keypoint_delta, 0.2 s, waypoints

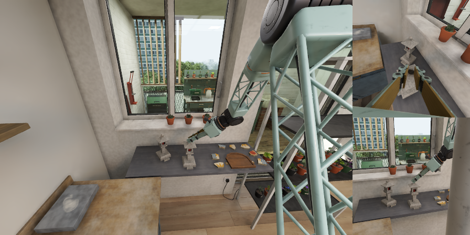R 108 514 719, -64 70 32, 44 0 90, 21. Camera 751, 0 43 90, 100 0 0

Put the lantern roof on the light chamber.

R501505500505500510495500490
